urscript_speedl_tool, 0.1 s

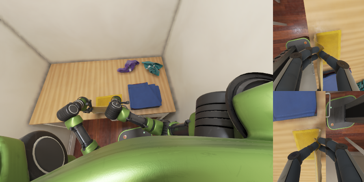R -132 735 227, -1 100 7, 12 7 -99, 0, tips 0 -7 144, 12 7 146, -12 6 146. L -346 722 217, -1 100 9, 9 -9 99, 0, tips 0 9 145, 12 -6 146, -12 -7 147. Base. Head -12 64. Camera 1743, 0 90 44, 100 0 0

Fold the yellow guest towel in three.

speedl(in_tool([0.002, -0.019, 0.007, 0.00, 0.00, 0.00]), a=5) # right
rq_move(255) # right
set_thumb([0.000, 0.000, 0.000]) # right
set_index([0.000, 0.000, 0.000]) # right
set_middle([0.000, 0.000, 0.000]) # right
speedl(in_tool([0.002, 0.019, 0.008, 0.00, 0.00, 0.00]), a=5) # left
rq_move(255) # left
set_thumb([0.000, 0.000, 0.000]) # left
set_index([0.000, 0.000, 0.000]) # left
set_middle([0.000, 0.000, 0.000]) # left
set_base([0.014, -0.002, 0.00])
set_head([0.00, 0.00])
